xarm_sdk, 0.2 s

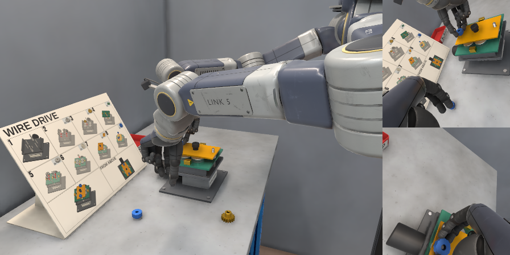R 545 -5 138, 3 22 -97, -13 -97 -22, 23, tips 15 27 125, 24 64 125, 7 65 125, -10 40 66, -22 39 59. L 452 269 171, 0 0 -100, -71 70 0, 31, tips 15 -24 125, 24 -70 125, 6 -70 125, -10 -40 66, -22 -39 59. Base. Camera 194 794 486, 34 -88 -33, -93 -36 0
right.set_servo_cartesian([545.1, -4.9, 138.2, -167.1, 0.0, -7.8])
right.set_gripper_position(202)
right.move_thumb(15.1, 26.7, 124.8)
right.move_index(23.7, 63.9, 125.5)
right.move_middle(6.5, 65.0, 125.1)
right.move_ring(-9.9, 40.3, 65.6)
right.move_little(-21.6, 39.0, 59.3)
left.set_servo_cartesian([451.8, 268.8, 171.1, 180.0, 0.2, -134.6])
left.set_gripper_position(278)
left.move_thumb(15.1, -23.5, 124.6)
left.move_index(23.6, -69.8, 125.1)
left.move_middle(6.4, -70.1, 125.1)
left.move_ring(-9.7, -40.1, 65.6)
left.move_little(-21.6, -39.5, 59.4)
base.move(0.0, 0.0, 0.0)

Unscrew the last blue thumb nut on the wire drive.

right.set_servo_cartesian([545.9, -5.0, 138.4, -167.2, 0.1, 4.7])
right.set_gripper_position(44)
right.move_thumb(17.1, 49.7, 117.8)
right.move_index(22.7, 55.9, 122.5)
right.move_middle(5.5, 55.0, 122.1)
right.move_ring(-9.9, 40.3, 62.8)
right.move_little(-20.6, 39.0, 56.3)
left.set_servo_cartesian([451.9, 269.2, 170.9, 180.0, 0.2, -134.6])
left.set_gripper_position(280)
left.move_thumb(15.0, -23.6, 124.6)
left.move_index(23.6, -69.5, 125.0)
left.move_middle(6.5, -70.1, 125.0)
left.move_ring(-9.7, -40.2, 64.8)
left.move_little(-21.3, -39.4, 58.7)
base.move(0.1, -0.1, 0.0)
